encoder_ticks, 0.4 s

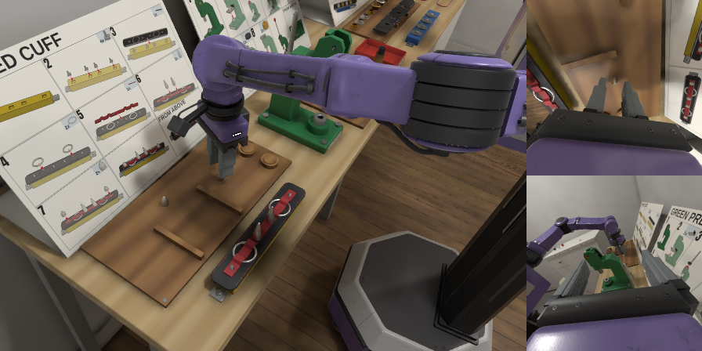R joints 126 39 35 88 61 -73 96, 563 -84 276, 2 100 -7, 98 -3 -22, 94. L joints 114 54 48 84 83 84 56, 553 377 48, 0 0 -100, 85 -53 0, 30. Torso joints 687. Camera 303 857 574, 23 -67 -71, -91 -41 10
3480,2491,2451,3048,2746,1219,3139,94,3350,2665,2591,3008,2991,2998,2684,30,687

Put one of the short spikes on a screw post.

3480,2492,2451,3048,2746,1219,3139,94,3319,2664,2595,3000,2998,2964,2688,26,687
